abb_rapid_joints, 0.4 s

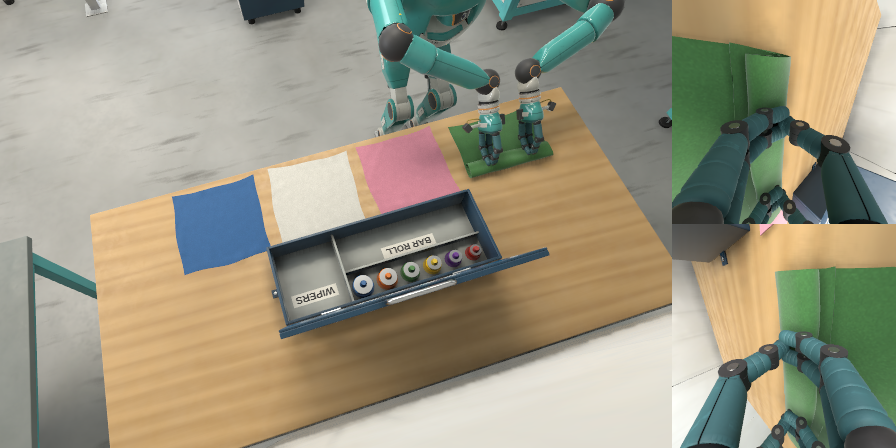R joints 134 49 -107 100 -126 62 97, 671 -65 34, 72 -1 -70, -70 -1 -72, 0, tips 0 -3 145, 12 3 146, -12 3 145. L joints 120 52 -89 102 -133 70 89, 673 70 34, 73 -1 -69, 69 -1 73, 0, tips 0 3 145, 12 -2 146, -12 -3 146. Torso joints 342. Base. Camera 1204 -707 1180, -38 10 -92, 29 96 -2
T_ROB_R: MoveAbsJ [133.8,48.8,-106.8,100.1,-126.1,61.6,97.4], vmax, fine, tool0;
T_ROB_R: g_MoveTo 0.0;
T_ROB_R: Set_thumb [0.0,-2.7,144.6];
T_ROB_R: Set_index [11.5,2.7,146.3];
T_ROB_R: Set_middle [-11.5,3.3,145.0];
T_ROB_L: MoveAbsJ [120.3,51.9,-89.1,101.5,-133.1,69.8,89.0], vmax, fine, tool0;
T_ROB_L: g_MoveTo 0.0;
T_ROB_L: Set_thumb [0.0,2.9,144.6];
T_ROB_L: Set_index [11.5,-2.3,146.2];
T_ROB_L: Set_middle [-11.5,-2.6,145.5];
Set_torso [341.6];
Set_base [0.0,0.0,0.0];

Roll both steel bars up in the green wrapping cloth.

T_ROB_R: MoveAbsJ [134.0,49.2,-106.7,101.1,-128.0,62.1,98.8], vmax, fine, tool0;
T_ROB_R: Set_thumb [0.0,6.6,140.0];
T_ROB_R: Set_index [11.5,-4.3,142.4];
T_ROB_R: Set_middle [-11.5,-0.9,143.0];
T_ROB_L: MoveAbsJ [120.7,52.4,-89.8,102.8,-135.3,69.9,90.9], vmax, fine, tool0;
T_ROB_L: g_MoveTo 0.4;
T_ROB_L: Set_thumb [0.0,-6.0,139.8];
T_ROB_L: Set_index [11.5,3.8,143.1];
T_ROB_L: Set_middle [-11.5,1.4,142.7];
Set_torso [344.1];
